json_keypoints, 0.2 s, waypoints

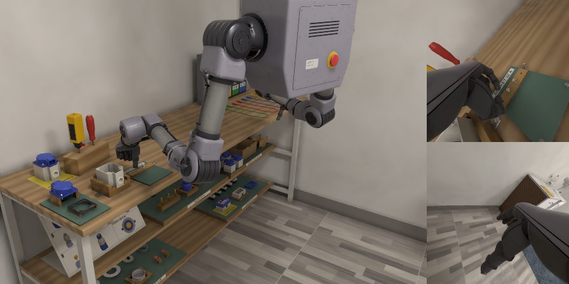R 392 -467 872, 4 -3 -100, -50 -87 0, 96, tips 15 -12 123, 26 105 124, 5 106 125, -16 106 122, -40 102 103. L 464 314 824, 3 -5 -100, -98 19 -4, 3, tips 16 -33 108, 22 -60 110, 5 -43 74, -11 -40 66, -27 -38 59. Base. Camera -721 856 1455, 73 -56 -39, -61 -79 1
{"right": {"points": [386.6, -463.8, 991.8, 420.5, -416.6, 871.9, 362.8, -517.2, 872.1], "thumb": [15.0, -12.0, 123.1], "index": [25.9, 105.4, 124.4], "middle": [5.0, 106.3, 125.3], "ring": [-16.1, 106.2, 121.7], "little": [-39.7, 102.0, 103.2]}, "left": {"points": [460.4, 319.7, 943.4, 452.9, 316.4, 823.1, 475.9, 311.9, 824.1], "thumb": [15.6, -33.1, 108.2], "index": [22.0, -59.6, 109.7], "middle": [5.0, -43.4, 74.2], "ring": [-11.3, -40.0, 65.7], "little": [-27.1, -37.6, 59.2]}, "base": [0.0, 0.0, 0.000]}

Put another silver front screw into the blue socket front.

{"right": {"points": [386.7, -463.7, 991.8, 420.7, -416.3, 871.9, 363.0, -517.0, 871.9]}, "left": {"points": [460.9, 308.0, 931.8, 456.1, 306.4, 811.4, 478.4, 300.6, 812.8], "thumb": [15.7, -33.4, 108.2], "index": [21.8, -59.7, 109.7], "middle": [5.0, -43.5, 73.7], "ring": [-11.5, -40.0, 65.8], "little": [-27.3, -37.4, 58.7]}}
